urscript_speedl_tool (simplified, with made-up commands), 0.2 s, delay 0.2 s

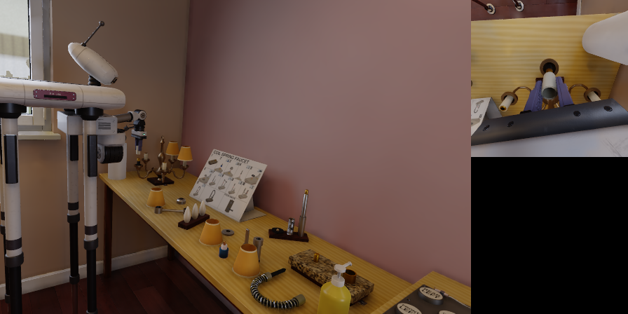R -607 391 2017, 0 100 1, -75 -1 67, 26. Base. Camera 637, 2 19 98, 100 -9 0

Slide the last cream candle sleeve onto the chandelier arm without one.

speedl(in_tool([-0.001, -0.003, 0.052, -0.02, -0.04, 0.00]), a=5)
rq_move(201)
set_base([0.000, 0.000, 0.00])
